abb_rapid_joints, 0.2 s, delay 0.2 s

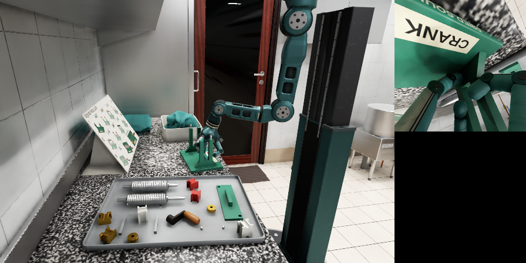R joints 21 -4 101 0 -75 -110, 417 -42 879, 29 54 -79, -18 84 51, 10, tips 0 -4 155, 17 10 112, -14 8 111. Torso joints 811. Base. Camera 620 915 1358, -16 -93 -33, -98 17 1
MoveAbsJ [21.5,-4.0,100.7,0.1,-75.2,-109.7], vmax, fine, tool0;
g_MoveTo 9.7;
Set_thumb [0.0,-3.6,154.5];
Set_index [17.2,9.9,112.2];
Set_middle [-13.8,8.0,110.7];
Set_torso [811.2];
Set_base [0.0,0.0,0.0];

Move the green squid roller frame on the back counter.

MoveAbsJ [14.6,-5.9,102.7,-2.8,-75.3,-104.4], vmax, fine, tool0;
g_MoveTo 22.2;
Set_thumb [0.0,9.0,147.5];
Set_index [17.4,9.9,112.1];
Set_middle [-25.0,14.6,118.8];
